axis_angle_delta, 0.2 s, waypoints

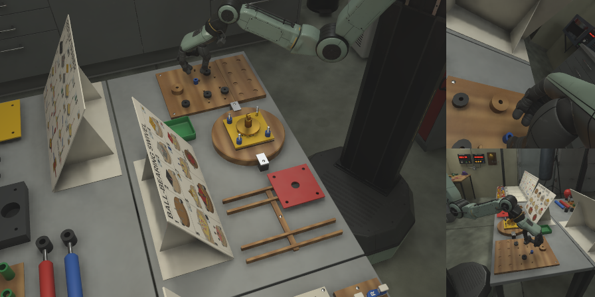R 413 -540 76, 1 2 -100, 53 -85 -1, 28, tips 19 32 149, 30 80 150, 8 80 149, -14 48 80. Base. Camera 1275 382 1071, -49 -45 -75, -67 75 -2

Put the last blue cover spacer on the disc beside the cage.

position: -0.4 -0.9 -2.8; rotation: -0.46 0.17 -0.87 2.0; gripper: 2.9; thumb: 0.0 0.0 0.0; index: 0.1 0.1 0.0; middle: 0.0 0.0 0.0; ring: 0.0 0.0 -0.1
base: 0.0 0.0 0.0
